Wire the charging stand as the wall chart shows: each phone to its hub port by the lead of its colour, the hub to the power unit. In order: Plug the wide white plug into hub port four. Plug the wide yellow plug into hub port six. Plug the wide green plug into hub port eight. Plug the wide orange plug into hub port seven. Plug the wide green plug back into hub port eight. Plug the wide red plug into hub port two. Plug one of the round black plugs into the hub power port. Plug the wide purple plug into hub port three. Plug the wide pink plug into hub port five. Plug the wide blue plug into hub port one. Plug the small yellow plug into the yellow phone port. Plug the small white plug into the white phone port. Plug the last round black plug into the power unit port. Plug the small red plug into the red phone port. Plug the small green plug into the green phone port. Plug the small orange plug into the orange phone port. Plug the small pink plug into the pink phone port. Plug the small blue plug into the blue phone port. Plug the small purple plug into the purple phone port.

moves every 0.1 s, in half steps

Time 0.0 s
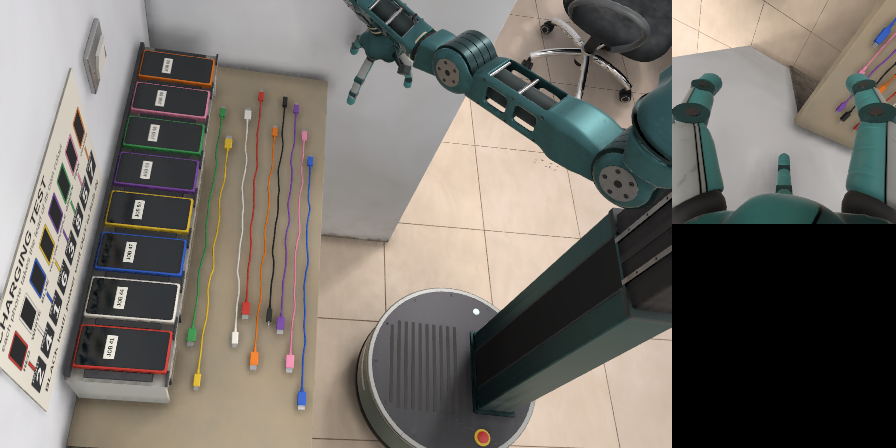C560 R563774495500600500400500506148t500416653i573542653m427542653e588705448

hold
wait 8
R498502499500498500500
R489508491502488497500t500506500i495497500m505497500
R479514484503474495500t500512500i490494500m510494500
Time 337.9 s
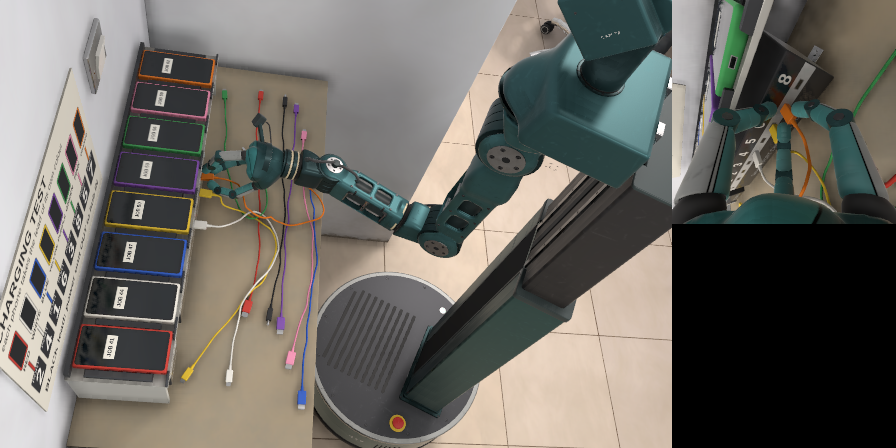C560 R481791432412548501548588496022t500481652i517510653m483510653e600782404

R512476500m501500500
R514474500
R517476499
R512486500
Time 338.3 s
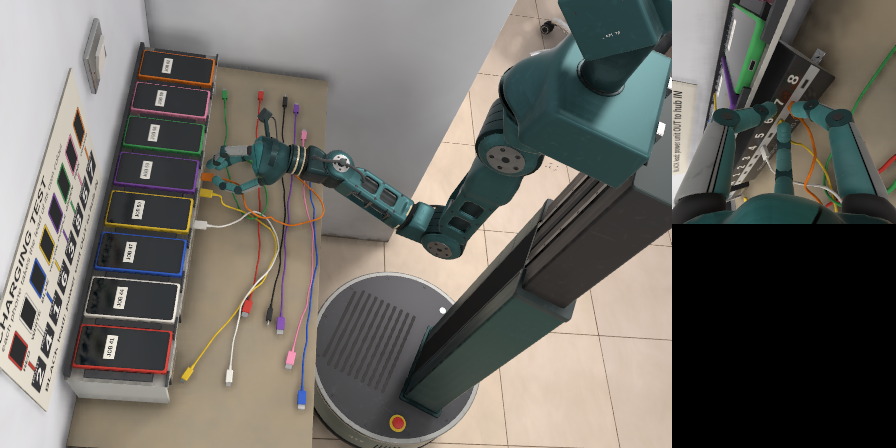C560 R484786432412548501548588496021t500481652i516509653m483510653e602782403

hold
hold
R498500499
hold
hold
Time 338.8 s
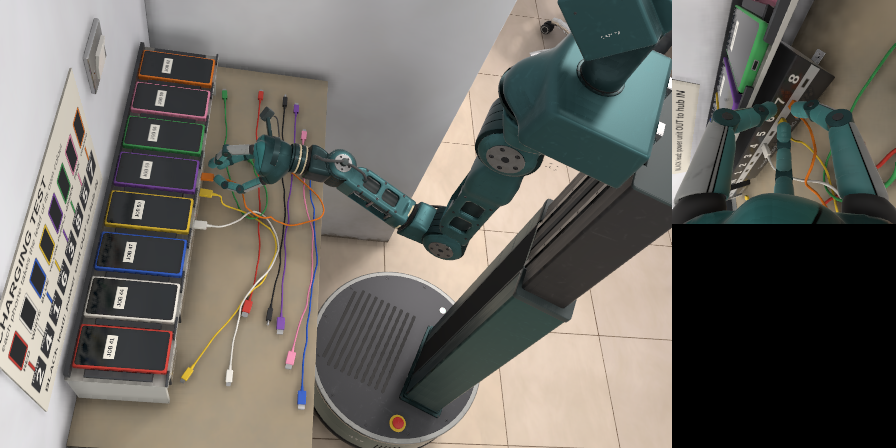C560 R484786432412548501548588496021t500481652i516509653m484510653e603782403

R503500481502500497500t500502500i498499500m502499500
R505502463503500492500t500504499i495497498m506497498
R508504455504500491500t500502500i498499500m502499500
R508506458504500491500m501500500
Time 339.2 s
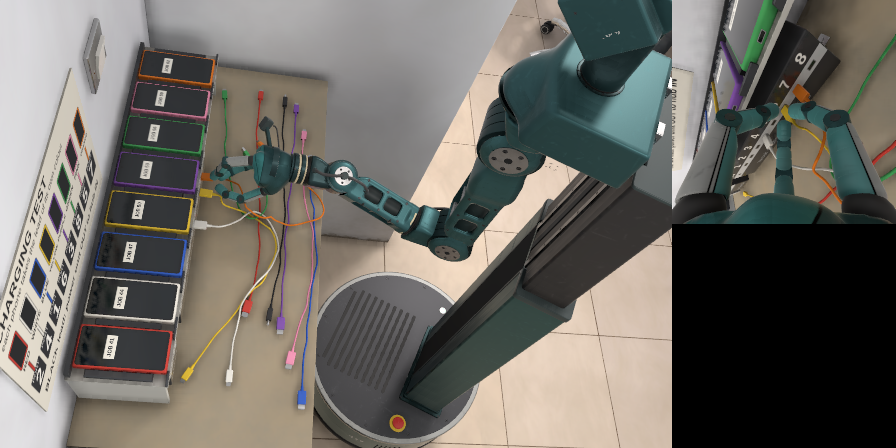C560 R486786424415553502553585498014t500484652i513508652m487508652e605782402

R503516473
R495526492
R494528501
R494518501
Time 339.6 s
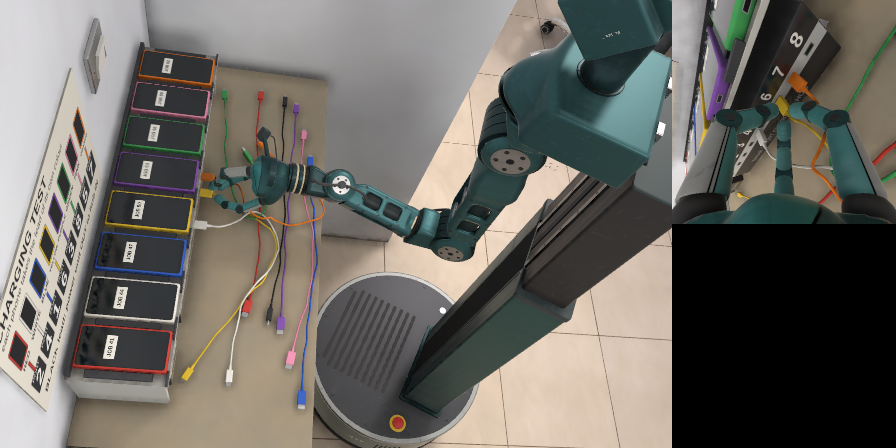C560 R485791422416554502554584499016t500484652i514508652m486508653e606782402

R497510501
hold
R500500500
hold
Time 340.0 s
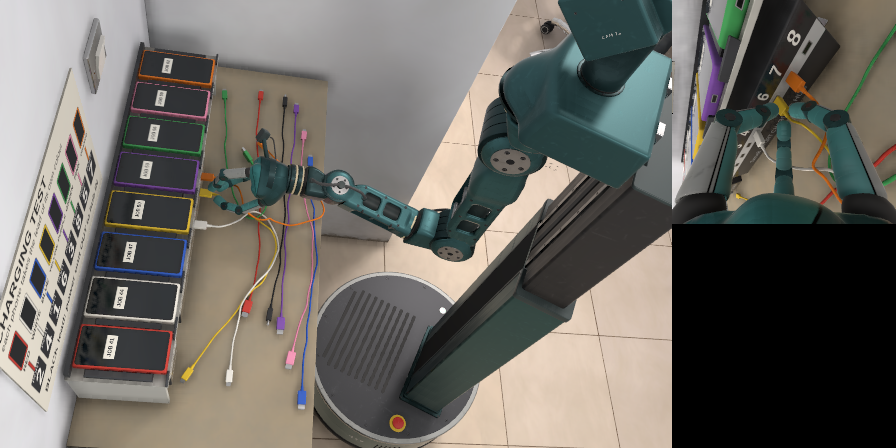C560 R485792422416554502554584499016t500484652i514508652m486508653e606782402

hold
R498502499500502500500t500505500i496498500m504498500
R498506499
Rt500501499i498499499m502499499
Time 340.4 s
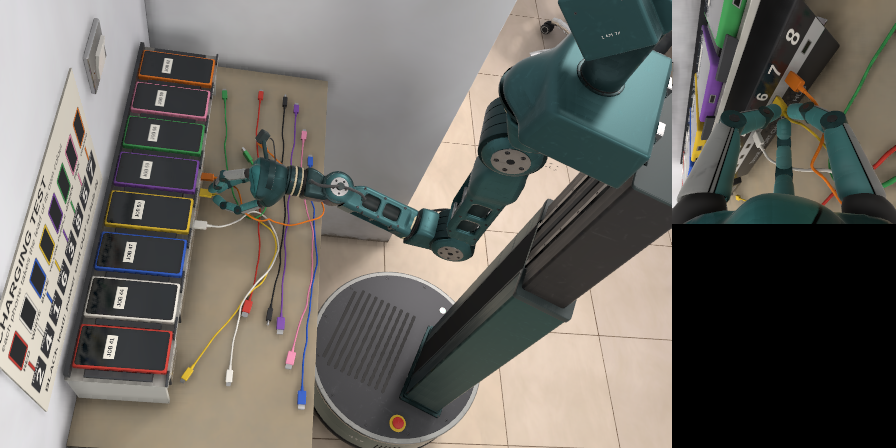C560 R485793422416554503554584498009t500488652i511506653m489506653e606782402

R498502499t500505498i493496497m507496497
R496500500t500501500i499499500m501499500
R494500498t500504499i495497498m505497498
R493500500t500503498i495497497m506497497
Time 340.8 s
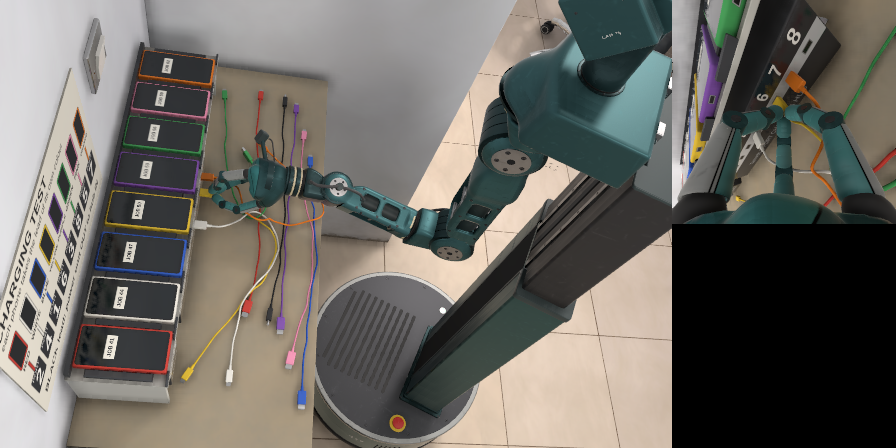C560 R484793422416554503554584498003t500490651i509505652m491505652e606782403

R493500500t500499501i501500501m499500501
R490500501
R486500500
R486500500
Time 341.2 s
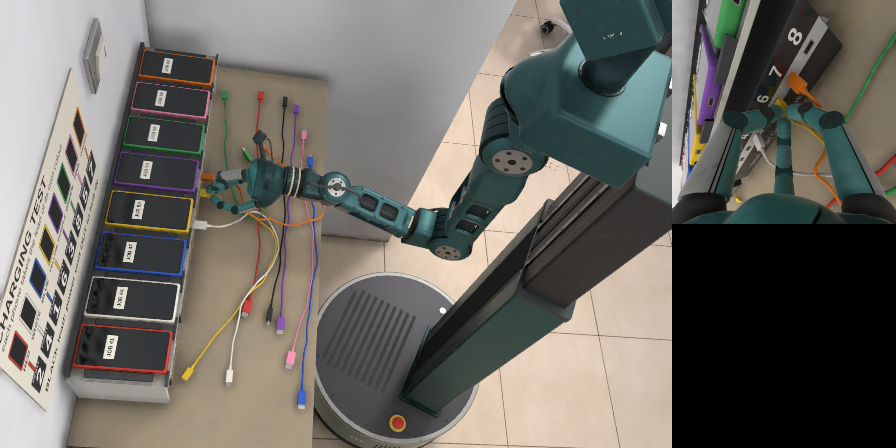C560 R483793422416554503554584498007t500489653i511506653m489506653e604782403

R484498502
hold
Ri498499500
hold
Rm502499499
Ri497499499
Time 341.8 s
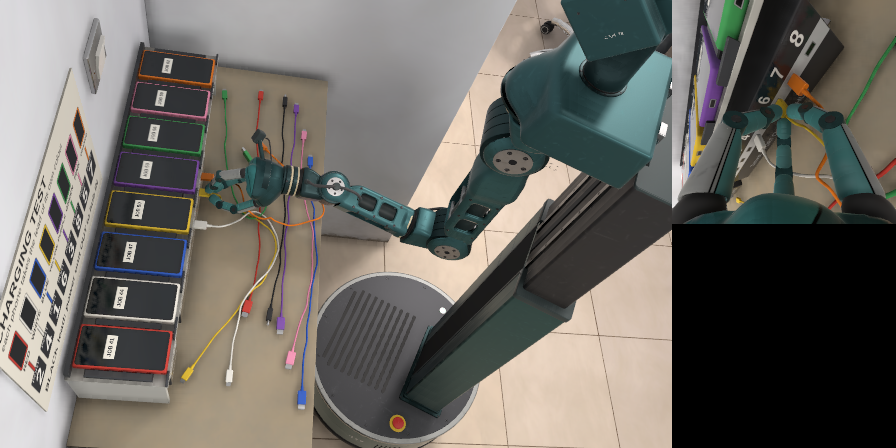C560 R483793422416554503554584498008t500489653i511506653m489506653e604782403

R486502500m503498499
Ri497498499
R486500500
R484500499
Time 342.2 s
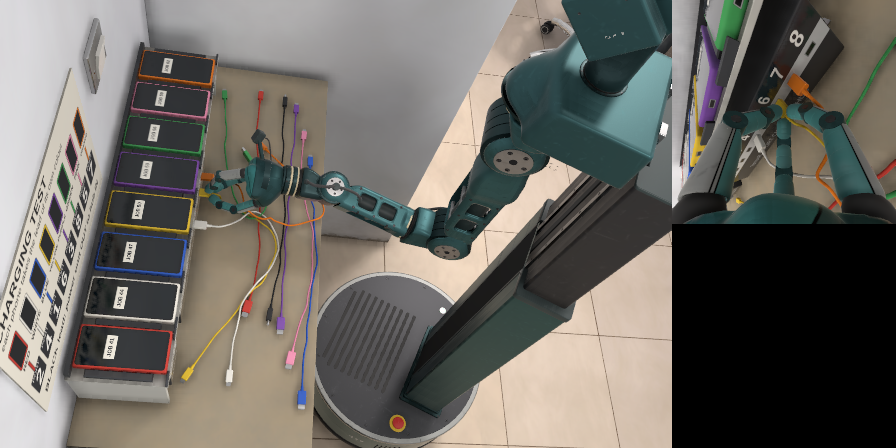C560 R483793422416554503554584498008t500489653i511506653m489506653e604782403

Ri496498499m504498499
hold
hold
R488500500t500496500i500500499m500500499
R493500500
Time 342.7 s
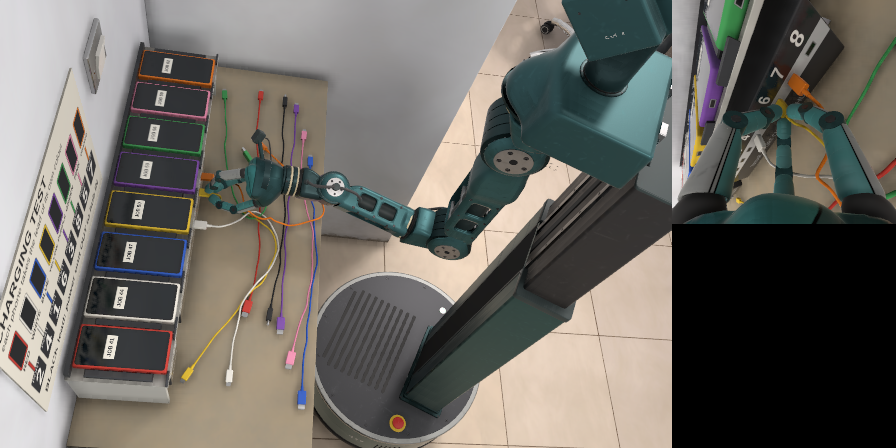C560 R483792422416554503554584498008t500488653i511506653m489506653e604782403

R497502501m499500499
R503500499i501500499
R504500500m499501500
R504498500i501501500
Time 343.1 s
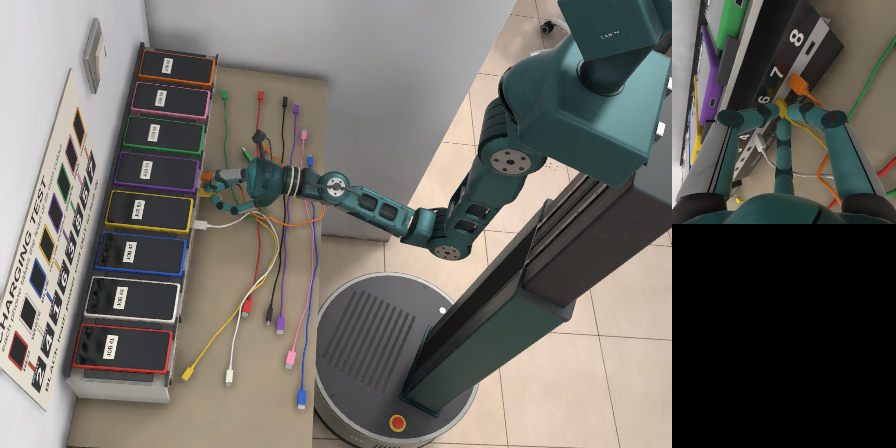C560 R483793422416554503554584498011t500485653i511507651m488507652e605782403

R504492500
R507486500i502501501m499501501
R512480500
R513474499
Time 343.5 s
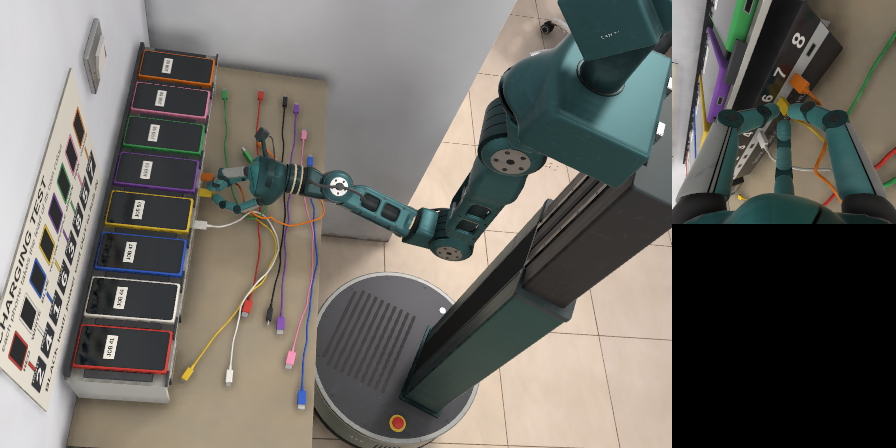C560 R484790422416554503554584498013t500485653i513507652m487507653e606782402

R510478499
R506488499
hold
hold
